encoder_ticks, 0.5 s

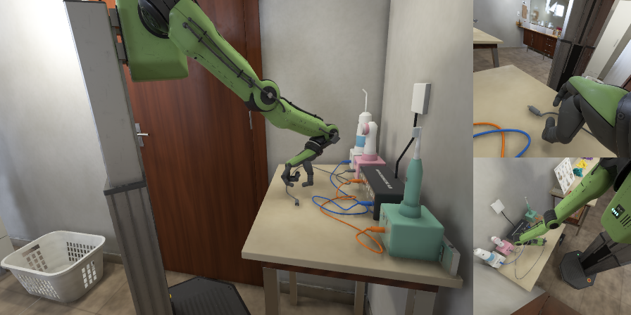R joints 39 3 25 -112 -154, 405 -228 38, -24 -29 -93, -92 38 12, 14, tips 18 26 107, 17 68 108, 6 43 74, -10 41 66. Torso joints 870. Base. Camera -56 -829 373, 37 89 -27, 91 -40 -9
2497,2079,2333,770,292,14,18,26,107,17,68,108,6,43,74,-10,41,66,870,0,0,2048

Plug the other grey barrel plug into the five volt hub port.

2442,2106,2360,811,292,15,18,26,107,18,68,108,6,43,74,-10,41,67,870,0,0,2048
